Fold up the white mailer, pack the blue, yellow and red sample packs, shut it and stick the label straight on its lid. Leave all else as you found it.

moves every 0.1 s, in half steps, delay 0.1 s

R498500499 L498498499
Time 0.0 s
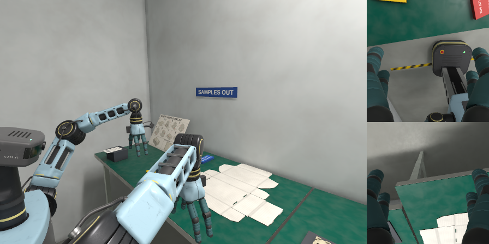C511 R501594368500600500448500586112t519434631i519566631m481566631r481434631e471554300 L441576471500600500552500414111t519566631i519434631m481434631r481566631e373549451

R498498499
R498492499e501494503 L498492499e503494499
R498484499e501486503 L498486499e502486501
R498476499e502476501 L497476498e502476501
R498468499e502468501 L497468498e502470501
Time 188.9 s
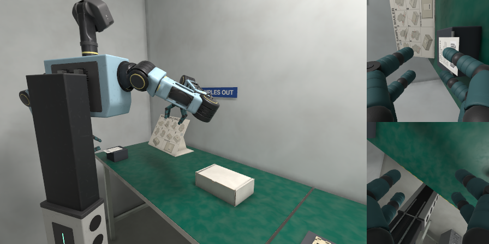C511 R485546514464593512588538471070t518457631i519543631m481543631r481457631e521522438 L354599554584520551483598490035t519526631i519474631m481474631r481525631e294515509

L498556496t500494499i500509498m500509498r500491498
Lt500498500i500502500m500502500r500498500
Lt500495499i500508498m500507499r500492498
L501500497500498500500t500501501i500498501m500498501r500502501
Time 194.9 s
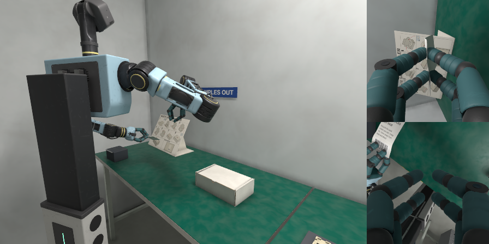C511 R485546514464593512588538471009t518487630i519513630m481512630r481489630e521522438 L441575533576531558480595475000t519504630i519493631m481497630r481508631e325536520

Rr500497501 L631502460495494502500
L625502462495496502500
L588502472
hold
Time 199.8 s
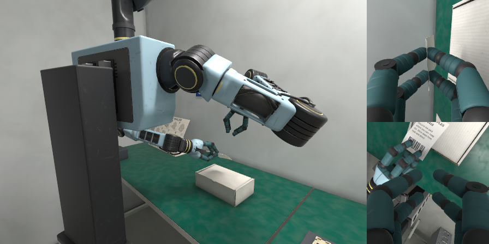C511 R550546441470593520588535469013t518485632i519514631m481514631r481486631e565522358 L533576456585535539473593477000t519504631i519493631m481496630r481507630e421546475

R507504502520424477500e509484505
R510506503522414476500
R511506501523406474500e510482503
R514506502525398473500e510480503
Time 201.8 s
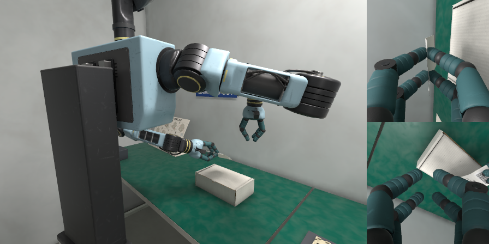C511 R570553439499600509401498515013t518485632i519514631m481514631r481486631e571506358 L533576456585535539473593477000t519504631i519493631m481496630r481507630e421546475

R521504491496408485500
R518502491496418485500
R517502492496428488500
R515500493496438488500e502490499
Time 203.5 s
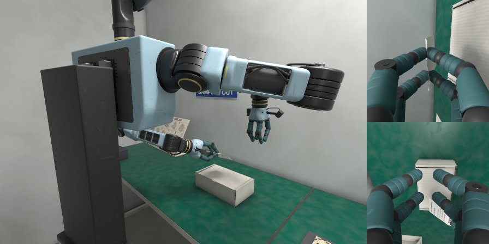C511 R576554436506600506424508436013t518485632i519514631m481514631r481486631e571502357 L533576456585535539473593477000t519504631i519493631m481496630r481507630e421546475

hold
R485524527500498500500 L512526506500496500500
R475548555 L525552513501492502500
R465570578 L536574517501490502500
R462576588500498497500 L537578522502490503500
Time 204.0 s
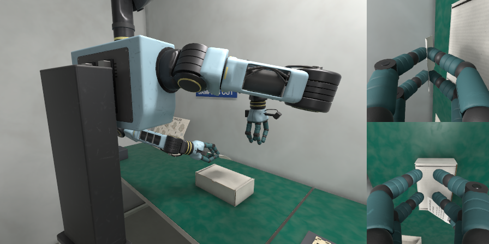C511 R574559441506600505424508435013t518485632i519514631m481514631r481486631e571507364 L535581457584535541473593477000t519504631i519493631m481496630r481507630e425547472

R459580590 L525570513
R458578589 L511558507
R458578589502498499500 L500548500
R457576587 L494544499
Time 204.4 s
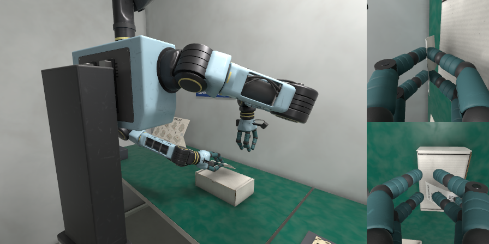C511 R570570454506600505425508435013t518485632i519514631m481514631r481486631e570513375 L540591460582535544473593476000t519504631i519493631m481496630r481507630e429548467

R450572579 L495542497
R443568570503498498500 L496540498
R445572556 L496528498500500500500
R450582544
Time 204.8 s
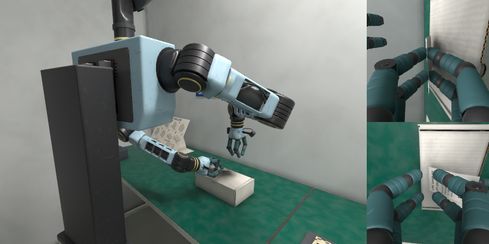C511 R563582467506600505425507434013t518485632i519514631m481514631r481486631e564520389 L540599460582535544473593477000t519504631i519493631m481496630r481507630e430549464

R464592528 L496504498
R474596515
R485578507
R491556502
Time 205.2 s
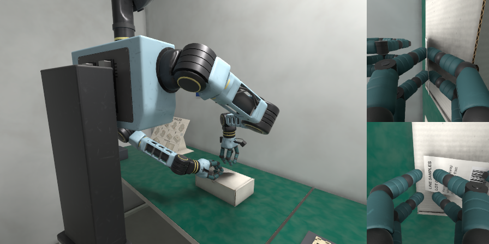C511 R556599474506600505425508434013t518485632i519514631m481514631r481486631e556527397 L539601460582535544473593476000t519504631i519493631m481496630r481507630e430549463

R494536499
R496528498
R498522497
R498518497
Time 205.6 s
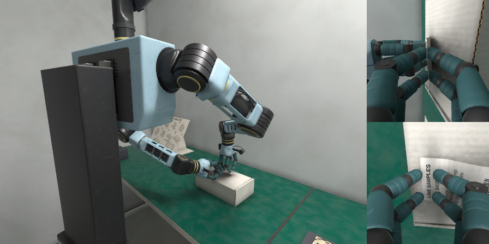C511 R556605474507600506426509434013t518485632i519514631m481514631r481486631e555529397 L539601460582535544473593476000t519504631i519493631m481496630r481507630e430549463

R497514500
R499516498
R500520500m500501500
R500522500
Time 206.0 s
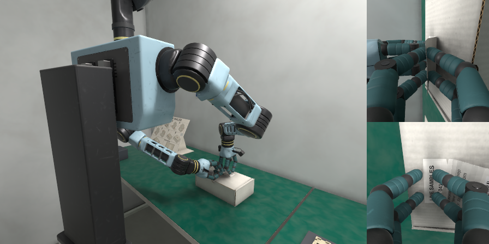C511 R555607474507600506426509434012t518485632i519513630m481513630r481486631e554529398 L539601460582535545473593476000t519504631i519493631m481495631r481506630e430549463

R501522502i500502502
Rm500503502
hold
Rt500501499i500503503m500504503
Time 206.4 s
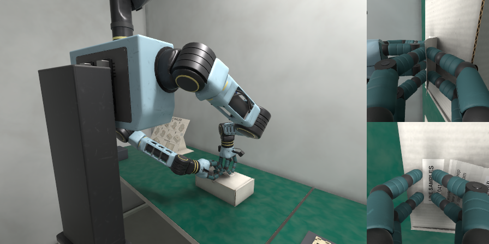C511 R555607474507600506426509434011t519485632i519512630m481512629r481486631e554529398 L539601459582535545473593476000t519504631i519493631m481495631r481506630e431549463

Rm500505503
hold
Ri500504504 L500496500t500494497i500510495m500507497r500489494
Rm500506504 L501494502t500499500i500499500m500501500r500500501
Ri500505504m500507504 L502490503t500502500i500498500m500498500r500502500
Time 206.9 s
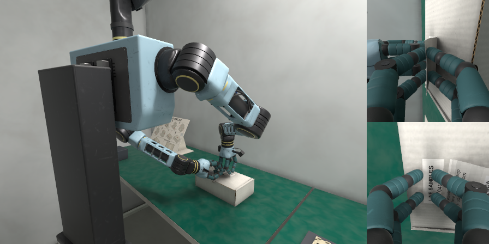C511 R555607474507600505425508434010t519486631i519512630m481512630r481486631e554529398 L539600460582535545473593476000t519505631i519492631m481495631r481507630e431549463

L502488503t500504500i500496500m500496500r500504500
Ri500506504m500508504 L502490503t500510500i500492500m500490500r500509500
L502494503t500510499i500494500m500491500r500509500
Rm500509504 Lt500509499m500494500r500509499
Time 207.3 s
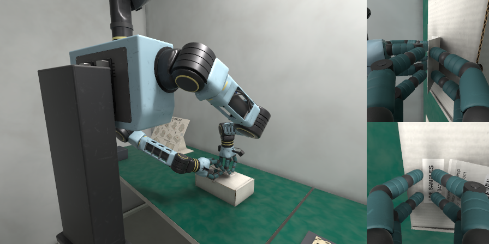C511 R555607474507600505426509434010t519486631i519512631m481512631r481486631e554529399 L539599460582535545473593477011t519514631i519486631m481487631r481515631e430549464

Ri500507503 Lr500506500
Rm500510503 Lr500505500
Ri500508503m500511503 Lt500498499i500505499m500506498r500496499
Lt500490497i500513495m500515494r500485496
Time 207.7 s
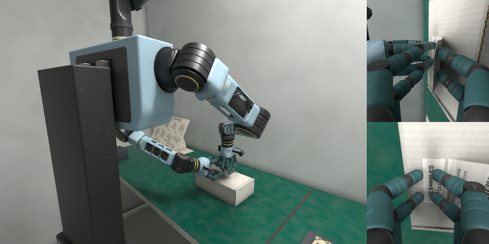C511 R555607474507600506426509434010t519486631i519512631m481512631r481486631e554529399 L539599460582535545473593477017t519519631i519485631m481485631r481520631e430549464

R500524500i500508503m500511503 Lt500483494i500523489m500524488r500475490
Ri500508503m500511503 Lt500482493i500523487m500523487r500474488
Ri500508503m500511503 L496496498t500490496i500511494m500511494r500483492
Rm500511503 L491492495t500494498i500505498m500505498r500488495e496498508
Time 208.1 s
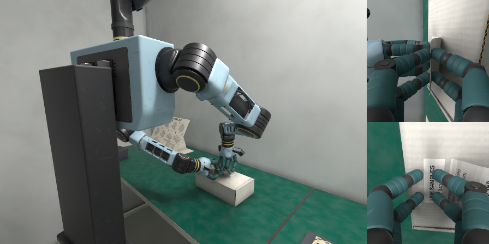C511 R555607474506600505425508434011t519486631i519514631m481513631r481486631e554529399 L540599460582535545473593476000t519510629i519498626m481499626r481511629e431549463

L488490491t500497500i500501501m500500501r500493498
L488490491t500499500i500498501m500498502r500496499
L487490490t500501500i500497501m500496502r500497499
L486488488t500501500i500496501m500495502r500498499
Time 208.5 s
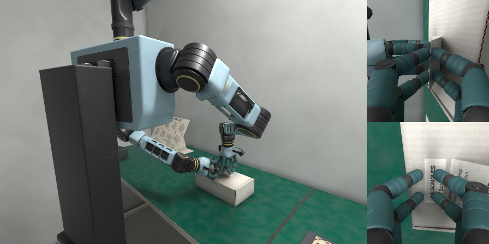C511 R556607474506600505425508434012t519486631i519515631m481514631r481486631e554529399 L539598460582535545473593476001t519513630i519496628m481497628r481514631e430549464

L483488485i500495502m500495502r500498499
L483488485t500499500i500495502m500495502r500497499
L482488484i500496502r500496498
L481486482i500497501m500497501
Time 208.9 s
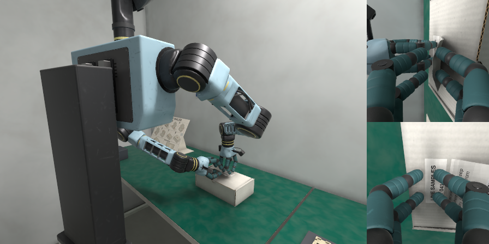C511 R556607474506600505425508434013t519486631i519515631m481515631r481486631e554529398 L538597459582535545473593477012t518519633i519491630m481492630r481520633e429549465

Rm500509504 L480486480r500495498
Ri500505504 L480486480i500498501
L478484479t501495498m500498501
Ri500503503m500507503 L478486479
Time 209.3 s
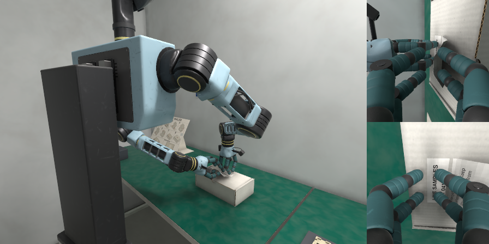C511 R555606474506600505426508434015t519486631i519517632m481518632r481486631e554529398 L536596457582535545473594477016t518521633i519488631m481490630r481523634e427549465

Ri500501502m500505502 L481486479
Rm500503502 L482488481
Ri500499501m500502502 L482488481
Ri500498501m500500501
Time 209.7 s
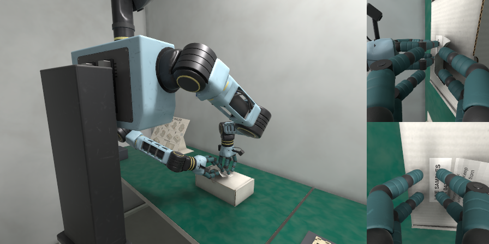C511 R555606474505600505425507434016t519486631i519519633m481519633r481486631e554529399 L535595456583534545474594477014t519518632i519488631m481489631r481527635e426550465

Ri500497501m500499501 Lt500497499i500497500m500496500r500487496
Ri500497500m500499501 Lr500484495
Ri500496500m500498501 Lr500482494
Rm500498500 L493498495r500482493
